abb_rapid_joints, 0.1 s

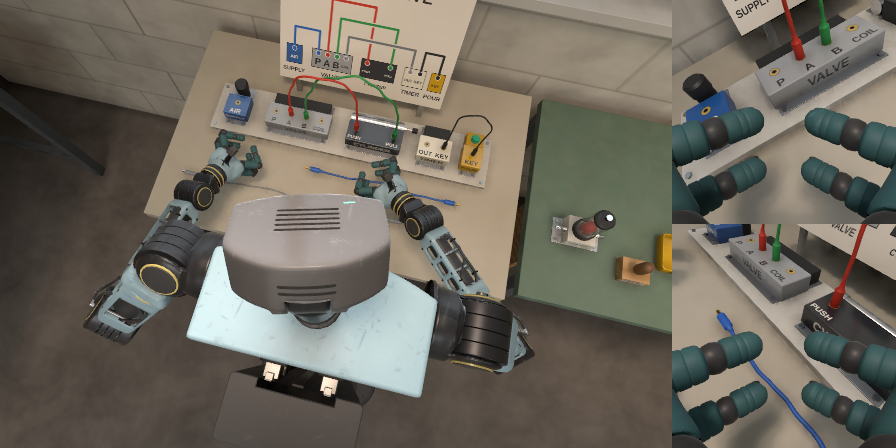R joints -2 32 -39 110 43 -21 62, 444 -12 105, 59 71 -38, 79 -60 11, 22, tips 19 -19 109, 19 19 109, -19 19 109, -19 -19 109. L joints -37 33 7 117 55 -15 44, 444 303 106, 88 -25 -41, -39 -86 -31, 22, tips 19 19 109, 19 -19 109, -19 -19 109, -19 19 109. Torso joints 805. Base. Camera 1 -36 1136, 27 6 -96, 24 -97 0
T_ROB_R: MoveAbsJ [-1.8,32.0,-38.9,109.7,43.0,-20.9,61.9], vmax, fine, tool0;
T_ROB_R: g_MoveTo 22.2;
T_ROB_R: Set_thumb [18.6,-19.4,109.1];
T_ROB_R: Set_index [18.6,19.0,108.8];
T_ROB_R: Set_middle [-18.6,19.0,108.6];
T_ROB_R: Set_ring [-18.6,-18.6,108.8];
T_ROB_L: MoveAbsJ [-36.9,33.3,7.3,116.9,55.3,-15.4,43.8], vmax, fine, tool0;
T_ROB_L: g_MoveTo 21.7;
T_ROB_L: Set_thumb [18.5,19.0,108.8];
T_ROB_L: Set_index [18.6,-19.0,108.9];
T_ROB_L: Set_middle [-18.6,-19.0,109.3];
T_ROB_L: Set_ring [-18.6,19.1,109.1];
Set_torso [805.1];
Set_base [0.0,0.0,0.0];

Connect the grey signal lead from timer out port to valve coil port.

T_ROB_R: MoveAbsJ [2.0,37.1,-39.9,114.1,44.9,-33.3,63.1], vmax, fine, tool0;
T_ROB_R: Set_index [18.6,19.4,108.8];
T_ROB_R: Set_middle [-18.6,18.9,108.7];
T_ROB_R: Set_ring [-18.6,-18.6,108.9];
T_ROB_L: MoveAbsJ [-38.9,35.0,13.2,120.4,49.1,-28.3,45.1], vmax, fine, tool0;
T_ROB_L: g_MoveTo 21.4;
T_ROB_L: Set_thumb [18.5,19.0,108.9];
T_ROB_L: Set_index [18.6,-19.4,109.4];
T_ROB_L: Set_middle [-18.6,-19.4,109.5];
T_ROB_L: Set_ring [-18.6,19.6,109.1];
Set_base [0.0,-0.1,0.0];
